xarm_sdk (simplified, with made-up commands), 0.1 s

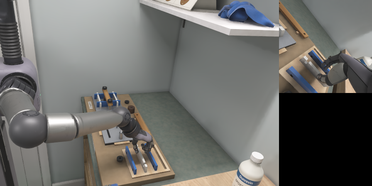R 504 -300 85, 0 0 -100, 100 -1 0, 21, tips 12 23 104, 20 57 105, 5 57 105, -8 34 55. Base. Camera 236 -925 679, 31 84 -45, 95 -31 9
arm.set_servo_cartesian([504.3, -299.6, 85.4, -180.0, 0.0, 89.5])
arm.set_gripper_position(226)
arm.move_thumb(12.4, 22.6, 104.1)
arm.move_index(19.7, 56.5, 105.2)
arm.move_middle(5.0, 56.8, 104.8)
arm.move_ring(-8.3, 33.9, 55.1)
base.move(0.0, 0.0, 0.0)

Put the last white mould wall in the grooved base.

arm.set_servo_cartesian([504.8, -299.0, 82.1, -180.0, 0.0, 89.8])
arm.set_gripper_position(228)
arm.move_thumb(12.6, 23.2, 103.9)
arm.move_index(19.8, 56.6, 105.2)
arm.move_middle(4.9, 56.0, 104.7)
arm.move_ring(-8.5, 33.7, 55.3)
base.move(-0.2, 0.1, 0.0)
